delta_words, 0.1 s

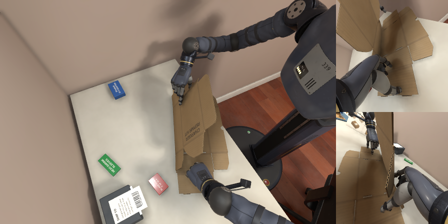R 78 693 506, 13 94 -30, -53 -19 -83, 67, tips 15 -12 123, 16 96 126, 6 44 74, -10 40 67, -21 39 59. L 119 759 155, -4 100 -1, 34 0 -94, 46, tips 16 -5 125, 16 -88 126, 6 -43 74, -10 -41 66, -22 -39 60. Base. Camera 776, 0 85 52, 100 0 0

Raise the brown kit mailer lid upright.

R right 12 down 8 away 1 tipaway 5 ccw 3 tipleft 2 close 1t500501500i500500499m500500500r500500500l500500500 L right 4 down 15 near 5 tipnear 1 tipright 1 close 15t503496501i502512500m500500500r500500500l500500500 B500500500
